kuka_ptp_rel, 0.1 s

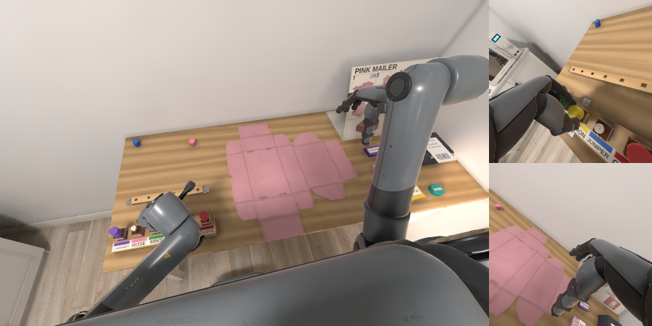R joints 6 16 23 138 26 -111 -2, 436 -382 321, 0 0 -100, 100 0 0, 96, tips 17 -13 122, 29 106 123, 6 107 125, -18 107 121. L joints -5 32 -50 125 -13 -107 108, 364 176 90, -5 -9 -99, -51 -85 10, 12, tips 16 -26 124, 25 -66 125, 6 -44 75, -13 -40 66. Torso joints 771. Base. Camera 120 -16 713, 54 -12 -83, -21 -98 0

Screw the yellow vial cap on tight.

R: PTP_REL {A1 0.02, A2 0.02, A3 0.04, A4 -0.08, A5 0.03, A6 0.03, A7 -0.03}
L: PTP_REL {A1 0.06, A2 -0.05, A3 -0.03, A4 -0.05, A5 0.00, A6 -0.05, A7 0.00}
L: GRIP(8.3)
L: SET_thumb({thumb_x 0.8, thumb_y 2.1, thumb_z 0.1})
L: SET_index({index_x 0.9, index_y -0.9, index_z -0.9})
